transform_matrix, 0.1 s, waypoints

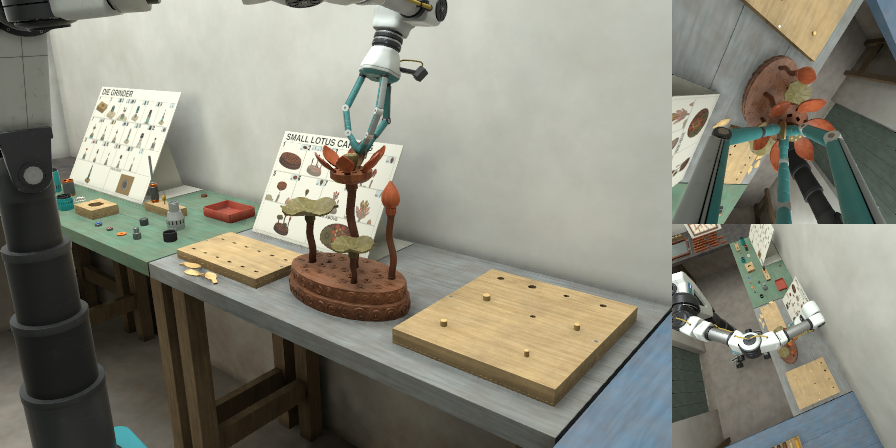R 548 -339 310, -41 -2 -91, -91 -8 41, 1, tips 0 -13 198, 4 1 200, -4 1 200. Base. Camera -303 -1208 543, 63 71 -31, 74 -68 -4
matrix: 0.078 -0.909 -0.409 0.548 -0.997 -0.075 -0.022 -0.339 -0.011 0.409 -0.912 0.310; gripper: 0.001; thumb: 0.000 -0.013 0.198; index: 0.004 0.001 0.200; middle: -0.004 0.001 0.200
base: 0.000 0.000 0.000

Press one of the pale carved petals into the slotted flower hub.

matrix: 0.087 -0.909 -0.408 0.548 -0.996 -0.081 -0.032 -0.339 -0.004 0.410 -0.912 0.311; gripper: 0.002; thumb: 0.000 -0.014 0.198; index: 0.005 0.002 0.200; middle: -0.005 0.002 0.200
